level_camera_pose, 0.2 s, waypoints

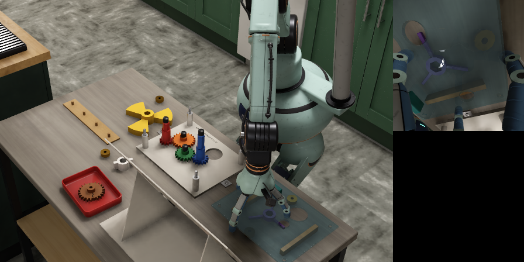R 167 1108 1059, 0 100 1, -98 0 19, 142, tips 0 -89 142, 73 42 144, -76 44 142. Base. Camera 1115, 1 63 78, 100 -2 0
R542777515500600501402500519142t500500500i500500500m500500500 B500500500

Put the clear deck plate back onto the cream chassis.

R542773515500600501402500519142t500519506i481488506m522483508
